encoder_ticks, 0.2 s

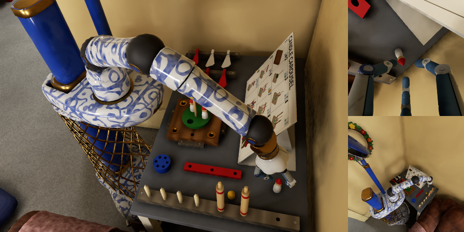R joints 18 60 21 70 -9 36 -35, 710 -18 877, 29 17 -94, 80 50 34, 45, tips 0 -31 146, 27 15 146, -26 15 146. Torso joints 579. Base. Camera 758 -490 1694, -43 49 -75, 84 52 -14
2249,2729,2284,2850,1948,2461,1650,45,0,-31,146,27,15,146,-26,15,146,579,0,0,2048

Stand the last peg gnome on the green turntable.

2249,2761,2283,2834,1947,2450,1643,37,0,-27,146,23,13,146,-23,13,146,579,0,0,2048
